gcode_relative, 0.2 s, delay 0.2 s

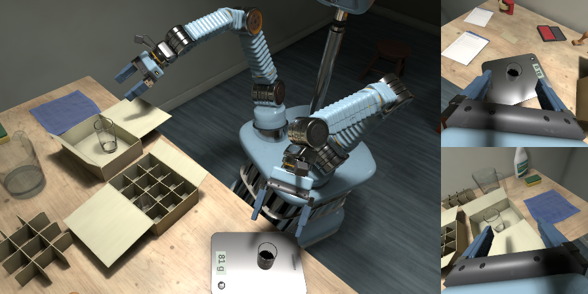R 665 -125 159, 86 3 -50, 4 -100 0, 93. L 477 472 117, 59 49 -64, 64 -77 0, 94. Camera 805 812 813, -32 -63 -71, -90 43 3

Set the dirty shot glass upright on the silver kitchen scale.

T2 G91 G1 X-5.3 Y-5.1 Z1.6
